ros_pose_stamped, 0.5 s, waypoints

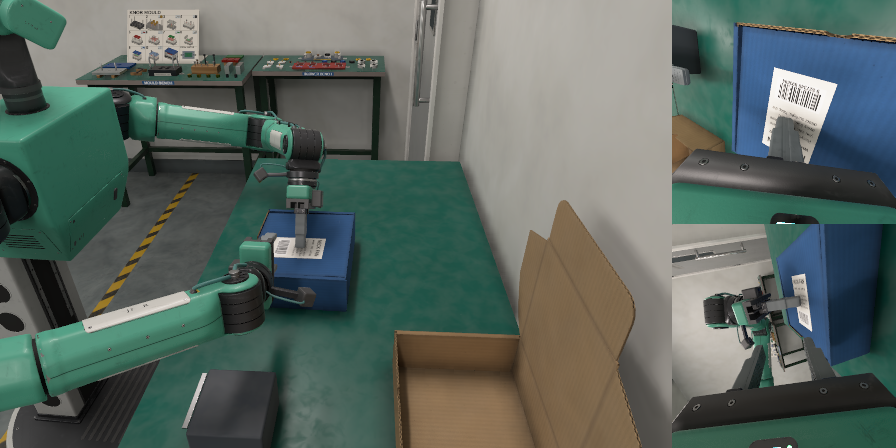R 578 -175 164, -1 97 -26, -1 -26 -97, 50. L 608 -37 97, 1 -50 -87, 0 87 -50, 0. Base. Camera 782 -896 687, -9 84 -53, 99 10 -1
right_pose: {position: {x: 0.5784, y: -0.1753, z: 0.1645}, orientation: {x: -0.792, y: 0.000, z: 0.006, w: 0.610}}
right_gripper: {position: 0.0504}
left_pose: {position: {x: 0.6084, y: -0.0373, z: 0.0969}, orientation: {x: -0.003, y: 0.966, z: -0.260, w: 0.003}}
left_gripper: {position: 0.0000}
base: {forward: 0.0000, left: 0.0000, turn_left: 0.000}

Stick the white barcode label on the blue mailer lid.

right_pose: {position: {x: 0.5794, y: -0.1755, z: 0.1651}, orientation: {x: -0.793, y: 0.001, z: 0.004, w: 0.609}}
left_pose: {position: {x: 0.5731, y: -0.0360, z: 0.0969}, orientation: {x: -0.003, y: 0.966, z: -0.258, w: 0.001}}
base: {forward: 0.0004, left: 0.0002, turn_left: 0.001}
